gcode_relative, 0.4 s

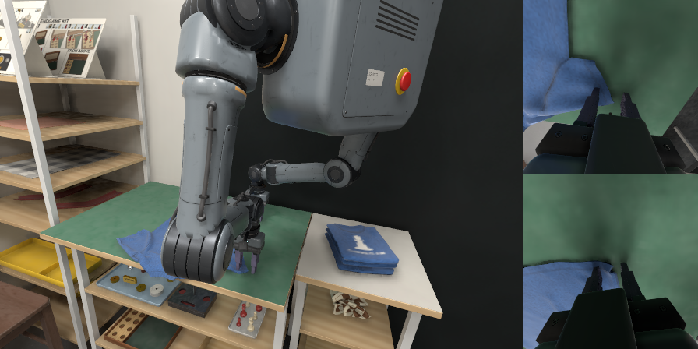R 462 -171 17, 0 0 -100, -82 -57 0, 36. L 217 49 17, -1 0 -100, -83 -56 0, 41. Base. Camera -332 464 571, 73 -60 -33, -62 -78 7

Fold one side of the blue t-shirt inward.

T1 G91 G1 X1.6 Y1.5 Z-2.2 A-0.2 B0.1 C0.0 S28.9
T2 G91 G1 X0.0 Y0.1 Z-1.0 A0.0 B0.0 C0.0 S31.5
